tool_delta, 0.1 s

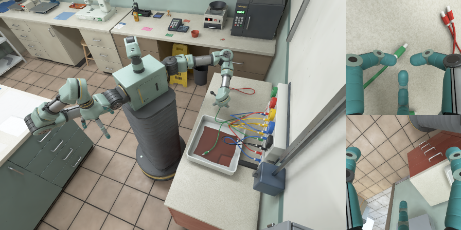R -398 691 494, 0 100 0, 100 0 8, 142, tips 0 -82 147, 71 41 147, -71 41 147. L 284 1080 926, 14 82 55, 22 -57 79, 26, tips 0 21 133, 18 -11 132, -18 -11 132. Base. Camera 1132, -6 79 61, 100 8 0

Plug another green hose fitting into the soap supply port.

R500500500 L502494511499501497499t500500500i501500500m499500500 B500500500
